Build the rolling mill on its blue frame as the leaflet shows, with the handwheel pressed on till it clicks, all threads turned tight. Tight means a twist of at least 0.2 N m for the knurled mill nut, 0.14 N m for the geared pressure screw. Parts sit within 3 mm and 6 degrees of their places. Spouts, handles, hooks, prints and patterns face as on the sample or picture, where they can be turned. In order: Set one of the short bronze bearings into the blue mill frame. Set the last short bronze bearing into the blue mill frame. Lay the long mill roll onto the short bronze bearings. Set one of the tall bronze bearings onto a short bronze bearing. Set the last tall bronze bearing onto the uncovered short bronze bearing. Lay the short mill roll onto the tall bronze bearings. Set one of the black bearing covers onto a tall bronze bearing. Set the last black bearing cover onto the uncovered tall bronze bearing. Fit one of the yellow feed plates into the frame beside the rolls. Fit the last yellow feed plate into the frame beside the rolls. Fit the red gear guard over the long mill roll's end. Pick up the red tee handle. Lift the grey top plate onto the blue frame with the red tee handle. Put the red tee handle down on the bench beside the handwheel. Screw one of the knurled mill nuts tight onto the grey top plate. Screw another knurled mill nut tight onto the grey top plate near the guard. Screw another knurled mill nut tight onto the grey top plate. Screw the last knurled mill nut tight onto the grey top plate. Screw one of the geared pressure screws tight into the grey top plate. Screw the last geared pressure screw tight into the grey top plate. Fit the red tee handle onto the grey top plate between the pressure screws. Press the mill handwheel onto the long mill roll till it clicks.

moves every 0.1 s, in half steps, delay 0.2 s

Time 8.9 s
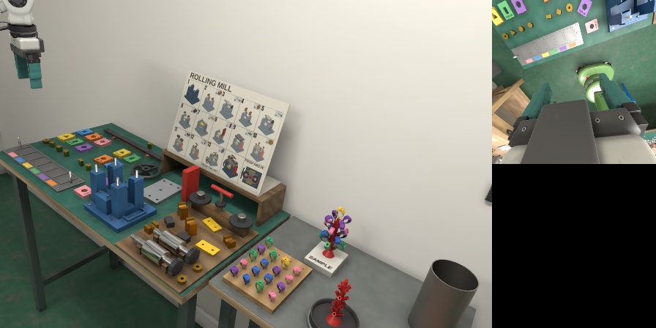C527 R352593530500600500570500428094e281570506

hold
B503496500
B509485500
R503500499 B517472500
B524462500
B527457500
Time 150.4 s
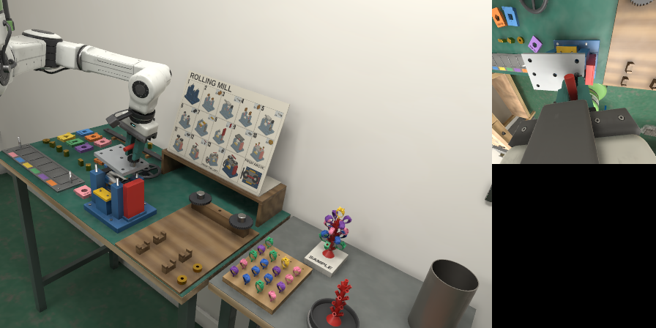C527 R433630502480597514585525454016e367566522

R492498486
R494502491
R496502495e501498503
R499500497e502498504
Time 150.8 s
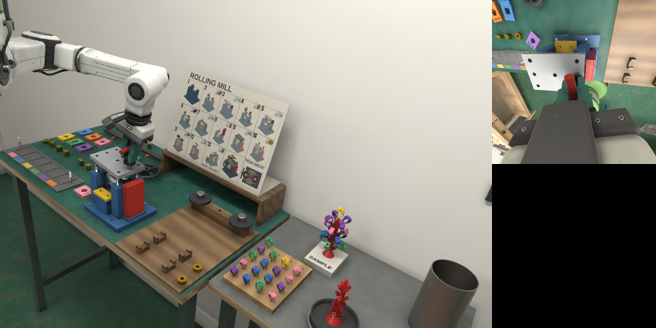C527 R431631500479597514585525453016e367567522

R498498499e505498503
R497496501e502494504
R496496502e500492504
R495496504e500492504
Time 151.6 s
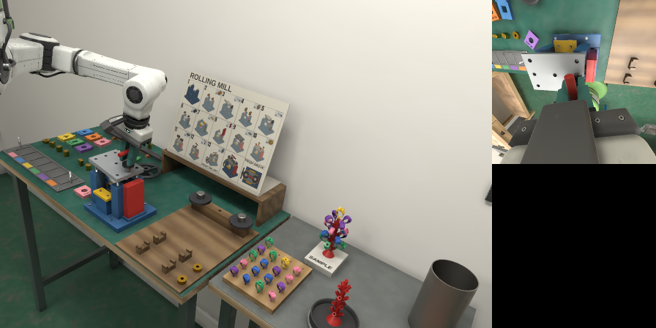C527 R430634500479597513585524453017e365568521

R499492502498500499500e485496502
R498492499498500499500e487496502
R498492499500500500500e487496502
R497492501500500500500e486498501
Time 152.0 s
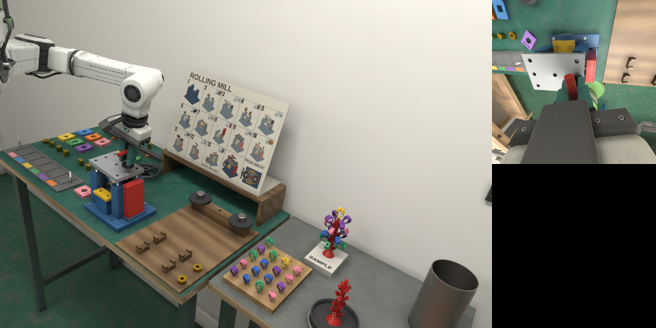C527 R430634500483598511586520453017e363569521

R499492502500500500500e489496503
Re493494503
Re500492504
Re502490504
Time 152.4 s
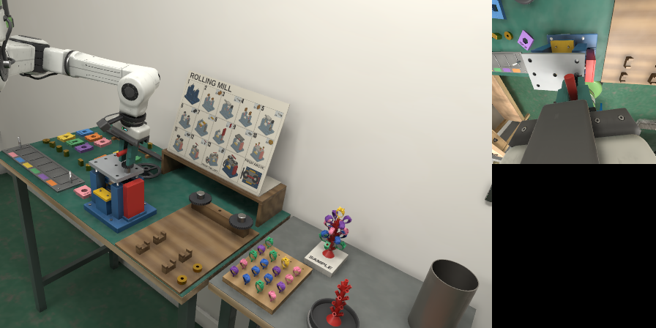C527 R430634500486599508586517453017e359570520

Re501492503
hold
hold
R498502499
R497514501502500501500
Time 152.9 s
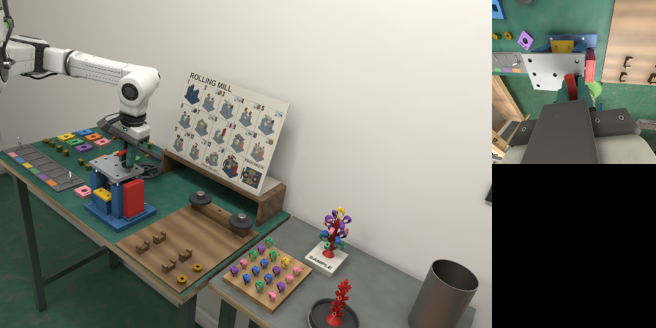C527 R430634500485599509586517453017e359570520

R497520501
R497514501500500500500
R497502501498500496500
R497492501495500492500
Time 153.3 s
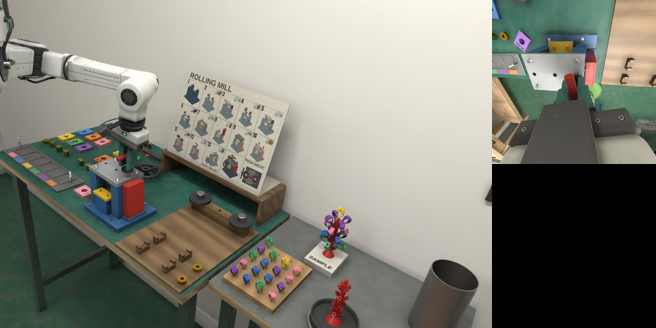C527 R429639500487599508587515452017e358573519

R497496501497500493500
hold
R500498500500500500500
hold
